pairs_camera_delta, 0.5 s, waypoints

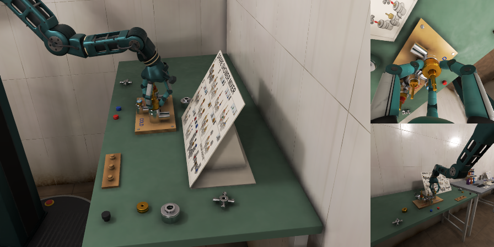R -118 -78 1341, -10 88 47, -96 3 -27, 39, tips 0 -30 153, 23 13 152, -23 14 152. Base. Camera 1544, -5 -86 -50

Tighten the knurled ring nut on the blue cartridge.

position x=+0 y=+0 z=+0 rotation rx=-2.9 ry=-48.7 rz=-28.5 grip=+12 thumb thumb_x=+0 thumb_y=-5 thumb_z=+0 index index_x=+6 index_y=+3 index_z=+0 middle middle_x=-5 middle_y=+3 middle_z=+0 | base forward=+0 left=+0 turn_left=+0.0
